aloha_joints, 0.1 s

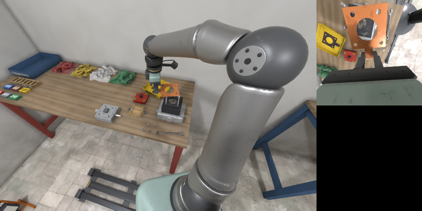R joints 39 19 59 103 -21 68 -54, 497 63 254, 4 -5 -100, -99 16 -4, 24. Torso joints 471. Head -10 48. Camera 10 137 680, 65 -11 -75, -17 -99 0
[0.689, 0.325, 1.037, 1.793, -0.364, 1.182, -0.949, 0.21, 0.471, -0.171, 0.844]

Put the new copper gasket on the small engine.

[0.806, 0.306, 1.113, 1.818, -0.347, 1.197, -1.278, 0.00, 0.471, -0.173, 0.844]
